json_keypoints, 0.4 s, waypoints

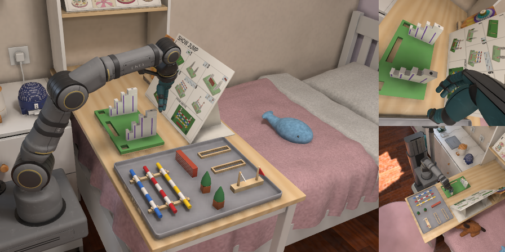R 478 40 160, -20 -27 -94, 53 78 -34, 32, tips 13 17 104, 20 61 105, 6 62 106. Base. Camera -56 -993 796, 46 73 -52, 87 -49 7
{"arm": {"points": [502.5, 72.4, 273.0, 464.8, 19.4, 168.9, 492.1, 59.9, 151.3], "thumb": [12.7, 17.1, 104.4], "index": [20.4, 61.3, 105.2], "middle": [5.9, 61.7, 105.5]}, "base": [0.0, 0.0, 0.000]}

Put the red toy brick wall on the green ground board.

{"arm": {"points": [496.2, 25.9, 237.1, 467.0, -39.2, 137.2, 512.3, -18.2, 123.7], "thumb": [12.8, 17.4, 104.4], "index": [20.4, 60.6, 105.1], "middle": [5.9, 61.8, 105.5]}, "base": [0.1, -0.1, 0.000]}
